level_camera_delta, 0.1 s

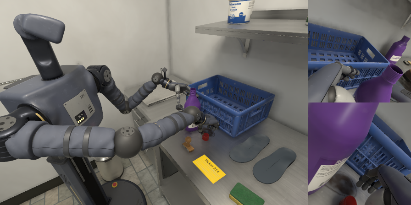R 218 580 621, 11 99 8, 80 -14 58, 44, tips 15 19 124, 21 77 125, 4 79 125, -12 79 122, -28 81 109. L 146 457 752, 32 50 -80, -93 0 -37, 96, tips 15 12 123, 21 -106 124, 4 -106 125, -13 -107 122, -28 -104 102. Camera 641, -5 52 85, 100 10 0

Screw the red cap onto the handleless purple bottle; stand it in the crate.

R499524499500500500497t500503500i500497500m500499500r500497500l500497500 L512519468500499500492t500492502i500507501m500507500r500509500l500506504
